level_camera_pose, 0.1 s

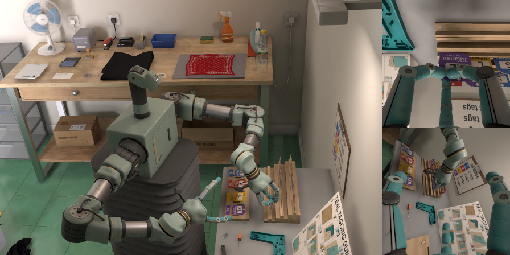R -7 1105 1211, 64 20 74, 74 -40 -54, 142, tips 0 -82 147, 71 41 147, -71 41 147. L 228 1284 1378, 50 86 -9, -31 27 91, 1, tips 0 9 133, 9 -4 133, -6 -3 145. Base. Camera 1383, -4 55 83, 100 8 0
R498776553564520574574460446142t500500500i500500500m500500500 L557821595550586491469527591001t500500500i500500500m500500500 B500500500

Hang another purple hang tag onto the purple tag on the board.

L547822597517598490466515593000i500499499m503502498
